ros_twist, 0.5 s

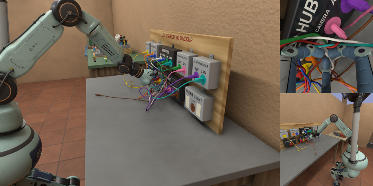R 669 176 71, 80 5 -60, -60 -4 -80, 9, tips 0 -13 131, 11 6 131, -12 6 132. Base. Camera 315 -786 424, 22 91 -35, 97 -25 -4

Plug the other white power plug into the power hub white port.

twist: {linear: {x: -0.061, y: -0.001, z: 0.027}, angular: {x: 0.00, y: 0.00, z: 0.00}}
gripper: {position: 0.036}
thumb: {thumb_x: 0.000, thumb_y: -0.012, thumb_z: 0.000}
index: {index_x: 0.010, index_y: 0.007, index_z: 0.002}
middle: {middle_x: -0.010, middle_y: 0.006, middle_z: 0.000}
cmd_vel: {linear: {x: -0.001, y: 0.000}, angular: {z: 0.000}}
